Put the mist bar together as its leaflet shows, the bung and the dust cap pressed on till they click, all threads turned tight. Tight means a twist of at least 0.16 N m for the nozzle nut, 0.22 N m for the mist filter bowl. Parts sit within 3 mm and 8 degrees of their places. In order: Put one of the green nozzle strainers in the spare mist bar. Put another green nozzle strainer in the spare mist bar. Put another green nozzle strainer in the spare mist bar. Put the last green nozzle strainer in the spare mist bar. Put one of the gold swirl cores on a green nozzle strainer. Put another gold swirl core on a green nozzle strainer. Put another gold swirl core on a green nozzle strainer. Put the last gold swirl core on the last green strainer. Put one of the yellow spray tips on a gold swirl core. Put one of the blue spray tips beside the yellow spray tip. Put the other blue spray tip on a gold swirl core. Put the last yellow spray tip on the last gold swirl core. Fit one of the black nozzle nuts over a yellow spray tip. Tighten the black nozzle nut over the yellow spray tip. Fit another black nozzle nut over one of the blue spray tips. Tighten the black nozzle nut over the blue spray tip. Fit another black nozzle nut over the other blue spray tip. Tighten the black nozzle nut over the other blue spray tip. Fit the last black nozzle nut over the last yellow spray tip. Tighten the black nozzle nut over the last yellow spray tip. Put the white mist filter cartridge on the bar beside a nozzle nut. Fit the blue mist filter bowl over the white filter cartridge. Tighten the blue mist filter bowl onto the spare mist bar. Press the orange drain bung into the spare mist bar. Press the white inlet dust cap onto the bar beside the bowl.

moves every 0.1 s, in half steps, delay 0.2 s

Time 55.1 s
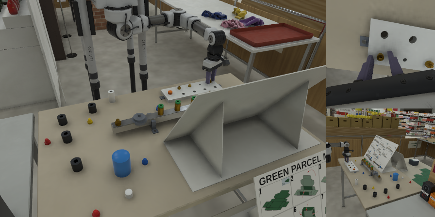C537 R564655515500600500430500429033e522596596

hold
R500500500500500500500
hold
hold
hold
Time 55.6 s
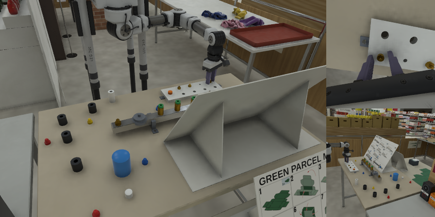C537 R564655515500600500430500428022e522596596

R500498500
R500486500
R498468496
R492442482500506500500
R483424464500510500500
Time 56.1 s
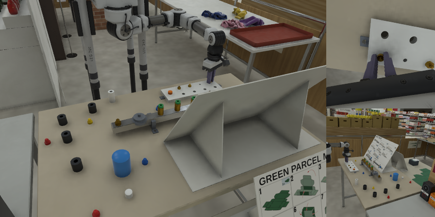C537 R564654515500600500430500428015e522595596

R471430436500514500500
R461448414500518500500
R452466399500518500500
R452474396500518500500
R452480393500518500500
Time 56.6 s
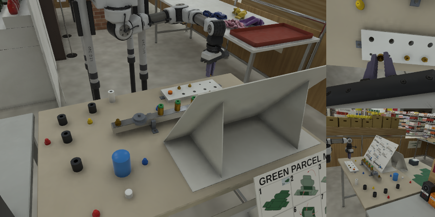C537 R557639501500600500423500437015e528587585

R452480393500518500500
R452480393499518502500
R451478395499518502500
R452480396498518499500
R454480397498518499500
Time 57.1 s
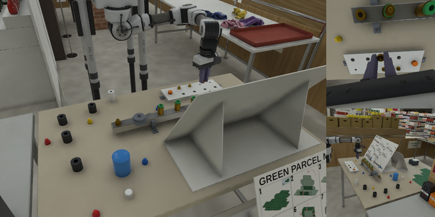C537 R545633474500600500414500449015e535583562

R459488410500516500500
R466496426500512500500
R478508452498508499500
R488514474
R497514492
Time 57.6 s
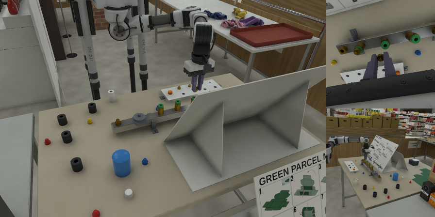C537 R534630451500600501408501462015e536581541

hold
hold
hold
R500500500
R502504501
R503508500
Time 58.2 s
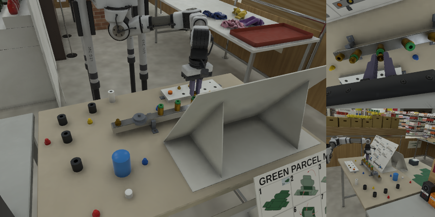C537 R534632450501600500408500462015e536582541

R502510501
R500510500
R500510500
R500510500
R500510500
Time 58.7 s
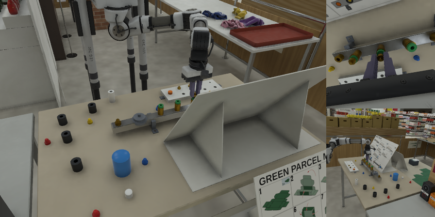C537 R534635450501600500408500462015e536583541

R500508500
R500504500
hold
hold
R500500500500500500514
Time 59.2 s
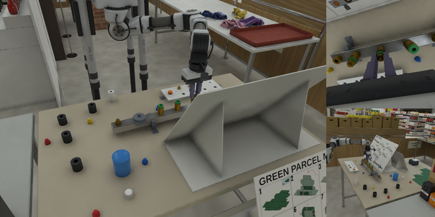C537 R534636450501600500408500462015e536584541

hold
hold
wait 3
R500494500
R500482500
R500470513
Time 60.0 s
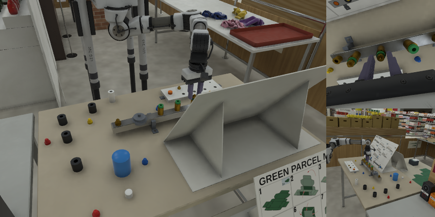C537 R534636450500600500408500462029e536584541

R501462535
R504474564499498502504
R504502588502496501500
R504526600502496501500
R504534603502496501500
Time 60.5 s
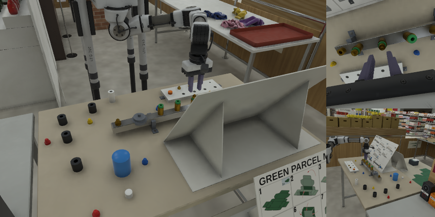C537 R534630459500600499408500461029e536582552

R504532603
R502532605500496500500
R504534603500496500500
R504534600
R503534589502498501500
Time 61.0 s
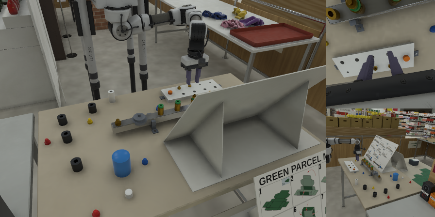C537 R535638485500600499409500458033e531587578

R501536572502496501500
R501534548
R501528527
R499518510
R500508503
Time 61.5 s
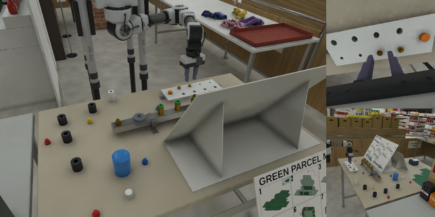C537 R536646503500600500410500456033e523592593

hold
hold
R500508500
R500518500
R500530500
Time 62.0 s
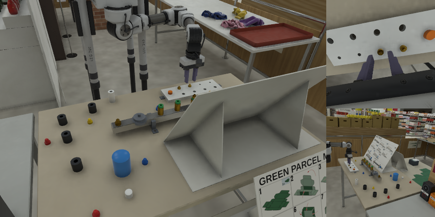C537 R536648503500600500410500456033e523592594

R501532498
R501528498
R500518500
hold
hold
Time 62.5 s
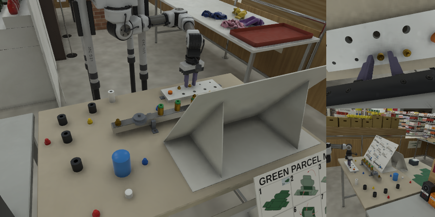C537 R536655503500600500410500456033e524596594

hold
R500500500500500500475
hold
hold
hold
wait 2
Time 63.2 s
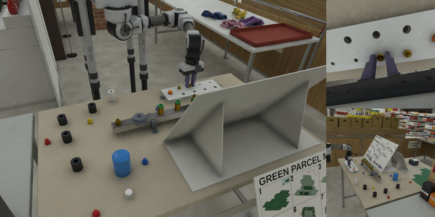C537 R536655503500600500410500456015e523596594

R500494500
R500482500
R498460493e504488493
R494436482500502500500
R488428458
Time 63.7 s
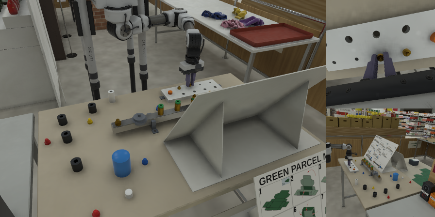C537 R536652503500600500410500456015e524594593

R479436432500502500500
R472454410500502500500
R468468402500504500500
R467474398
R467478398
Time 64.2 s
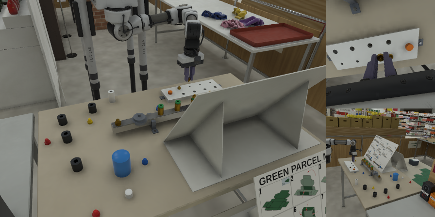C537 R530638486500600500409500458015e531586577

R467478398498502499500
R467480398498504499500
R468478399
R468480399500504500500
R470484409
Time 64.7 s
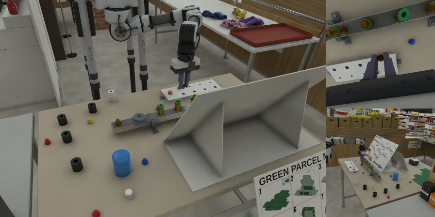C537 R522632460500600500408500460015e536582550

R474492423
R482502445497502500500
R490512468
R498514487
R500508497
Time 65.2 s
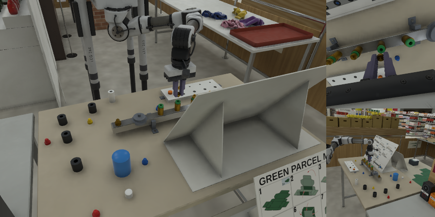C537 R516631443500600500407500462015e535581532

hold
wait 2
R500502500
R501506498
R501510498
R500510500
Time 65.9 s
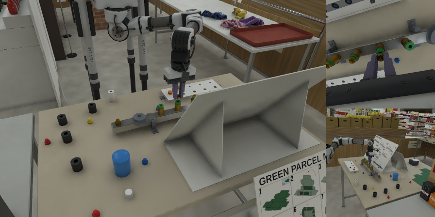C537 R516632443500600500407500462015e535582532

R499510502
R500510500
R500510500
R500512500
hold
